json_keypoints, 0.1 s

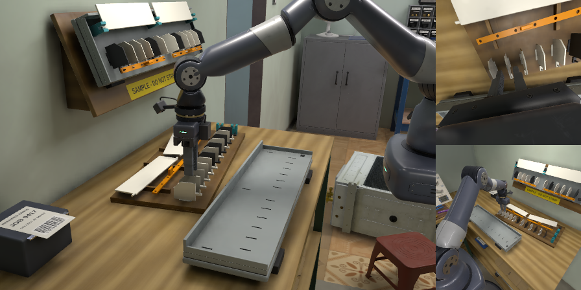R 614 263 80, 0 0 -100, 11 -99 0, 23. Base. Camera 265 1096 467, 30 -89 -34, -94 -33 2
{"arm": {"points": [614.5, 263.3, 200.1, 611.7, 284.2, 80.0, 616.6, 241.8, 80.1]}, "base": [0.0, 0.0, 0.000]}

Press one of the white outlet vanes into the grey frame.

{"arm": {"points": [614.8, 262.9, 173.9, 612.1, 283.8, 53.8, 617.0, 241.4, 53.9]}}
